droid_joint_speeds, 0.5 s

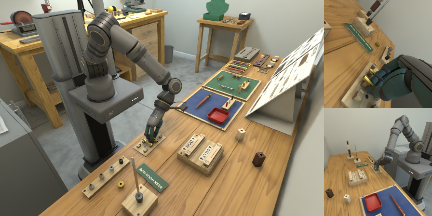R joints 18 38 37 110 109 -80 -33, 448 -44 24, 1 -21 -98, 3 -98 21, 6, tips 13 30 105, 18 49 106, 4 48 106. Torso joints 505. Base. Camera 807 -415 552, -51 61 -60, 77 63 -1

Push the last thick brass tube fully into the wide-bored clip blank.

[0.00, 0.00, 0.00, 0.00, 0.00, 0.00, 0.00, 1.00, 0.000, 0.000, 0.000, 0.000, -0.002, -0.001, 0.000, 0.002, 0.000, 0.000, 0.000, 0.000, 0.000]
